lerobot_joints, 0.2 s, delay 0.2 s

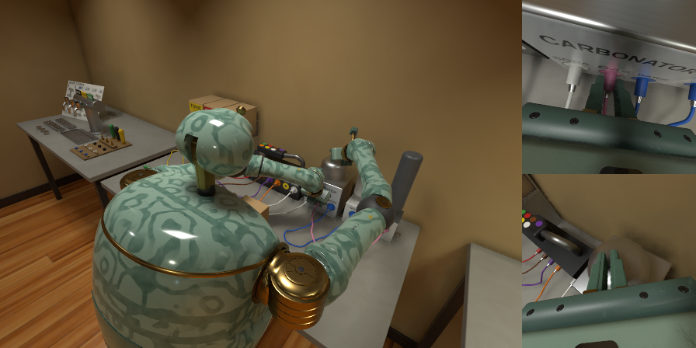R joints 103 15 -76 48 108 -51 -5, 791 -42 255, 60 59 -54, 71 -71 2, 6. L joints 100 -6 -103 52 85 -73 88, 698 -42 64, 55 -1 -84, -1 -100 0, 16. Torso joints 220. Base. Camera -184 -348 732, 70 49 -51, 59 -80 4
{"right_j1.pos": 103.0, "right_j2.pos": 14.6, "right_j3.pos": -76.5, "right_j4.pos": 48.0, "right_j5.pos": 108.5, "right_j6.pos": -50.8, "right_j7.pos": -4.7, "right_grip.pos": 6, "left_j1.pos": 100.4, "left_j2.pos": -5.6, "left_j3.pos": -103.0, "left_j4.pos": 52.2, "left_j5.pos": 84.8, "left_j6.pos": -73.1, "left_j7.pos": 88.0, "left_grip.pos": 15, "t1.pos": 219.7, "forward.pos": 0.0, "left.pos": 0.0, "turn_left.pos": 0.0}

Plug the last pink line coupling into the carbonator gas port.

{"right_j1.pos": 102.2, "right_j2.pos": 12.6, "right_j3.pos": -76.6, "right_j4.pos": 44.1, "right_j5.pos": 109.7, "right_j6.pos": -52.8, "right_j7.pos": -6.4, "right_grip.pos": 7, "left_j1.pos": 100.4, "left_j2.pos": -5.5, "left_j3.pos": -102.7, "left_j4.pos": 51.9, "left_j5.pos": 85.4, "left_j6.pos": -73.4, "left_j7.pos": 87.5, "left_grip.pos": 26, "t1.pos": 218.4, "forward.pos": 0.1, "left.pos": 0.0, "turn_left.pos": 0.0}
